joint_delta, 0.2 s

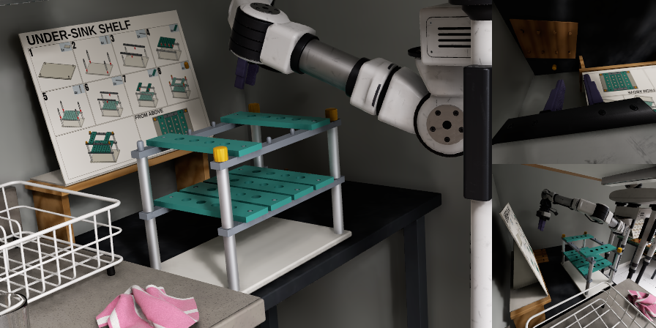R joints -16 112 87 72 86 93 115, 852 -212 1140, 30 5 -95, -15 99 0, 36. Torso joints 662. Base. Camera -320 1098 1406, 65 -72 -25, -75 -65 -9

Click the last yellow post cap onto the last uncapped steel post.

R566487516414524474590500
